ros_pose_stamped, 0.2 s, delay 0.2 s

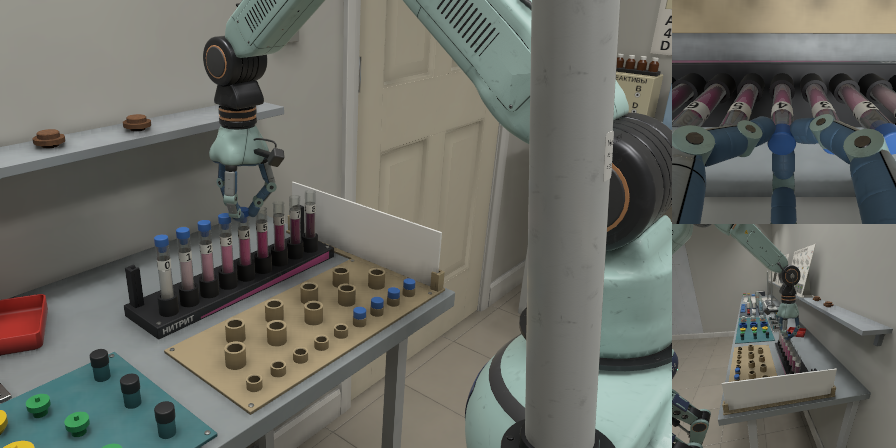R 552 8 145, 1 0 -100, 49 87 1, 13, tips 0 -16 145, 11 7 145, -13 7 145. Base. Camera -225 615 546, 62 -67 -40, -73 -68 1
pose: {position: {x: 0.5522, y: 0.0079, z: 0.1451}, orientation: {x: 0.256, y: 0.967, z: 0.002, w: 0.005}}
gripper: {position: 0.0134}
thumb: {thumb_x: 0.0000, thumb_y: -0.0159, thumb_z: 0.1448}
index: {index_x: 0.0112, index_y: 0.0072, index_z: 0.1451}
middle: {middle_x: -0.0130, middle_y: 0.0071, middle_z: 0.1450}
base: {forward: 0.0000, left: 0.0000, turn_left: 0.000}

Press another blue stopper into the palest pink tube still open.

pose: {position: {x: 0.5519, y: 0.0077, z: 0.1482}, orientation: {x: 0.256, y: 0.967, z: 0.002, w: 0.001}}
gripper: {position: 0.0147}
thumb: {thumb_x: 0.0000, thumb_y: 0.0078, thumb_z: 0.1308}
index: {index_x: -0.0175, index_y: -0.0100, index_z: 0.1223}
middle: {middle_x: 0.0154, middle_y: -0.0098, middle_z: 0.1231}
base: {forward: -0.0001, left: -0.0002, turn_left: 0.000}
